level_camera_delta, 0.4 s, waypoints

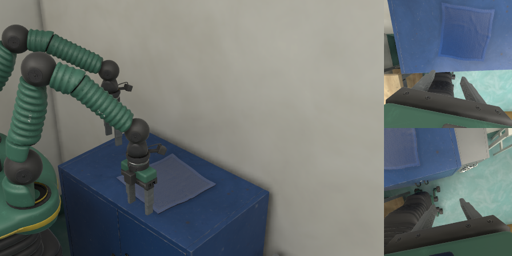R -151 993 1259, -1 100 0, 73 0 -69, 69. L -277 963 1612, -1 100 0, 53 0 -84, 74. Camera 1202, 0 50 87, 100 -1 0

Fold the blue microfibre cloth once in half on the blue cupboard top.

R511552575500448499471 L505561520500553500466
